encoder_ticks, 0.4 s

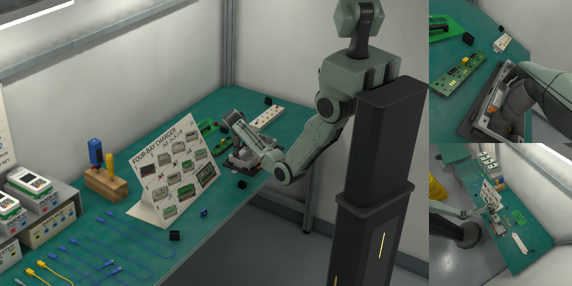R joints -1 21 86 -35 -94 65, 661 -96 39, 0 0 -100, 33 -94 0, 61, tips 20 2 149, 19 110 150, 8 54 76, -14 52 67. Torso joints 652. Base. Camera -993 1283 1428, 68 -50 -53, -59 -81 0
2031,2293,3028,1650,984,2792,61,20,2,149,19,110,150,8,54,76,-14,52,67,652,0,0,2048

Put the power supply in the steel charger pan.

2031,2293,3031,1649,981,2790,70,20,-5,149,19,116,150,8,54,76,-14,52,67,652,0,0,2048
